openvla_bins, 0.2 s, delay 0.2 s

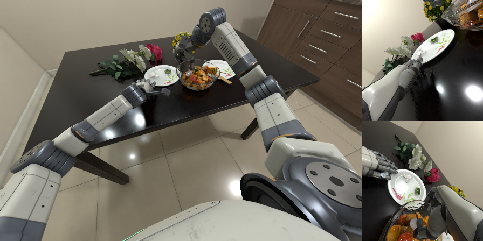R 12 -249 557, 1 49 87, -69 -63 37, 27, tips 16 18 107, 16 76 107, 6 44 74, -10 41 63, -22 39 59. L -160 -106 598, -5 35 94, 17 93 -34, 30, tips 55 -104 74, 27 -143 97, 4 -153 102, -17 -145 97, -40 -122 85. Camera 1145, 0 -59 -81

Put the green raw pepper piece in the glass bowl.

116 119 134 126 137 155 73 128 128 128 128 128 128 128 128 128 128 127 128 128 128 129 128 128 128 128 128 128 75 128 128 128 128 128 128 128 128 128 128 128 128 128 128 128
